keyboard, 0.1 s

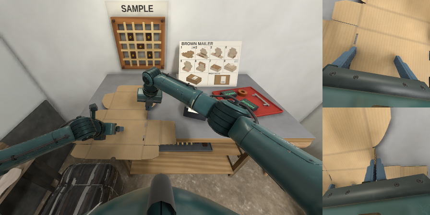R -68 439 485, -16 97 20, 99 15 5, 4. L -245 481 382, 1 78 62, 100 0 -2, 100. Base. Head 0 42. Camera 1350, 0 67 74, 100 0 0

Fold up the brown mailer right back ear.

R> r1 s10 q1 l1 z2
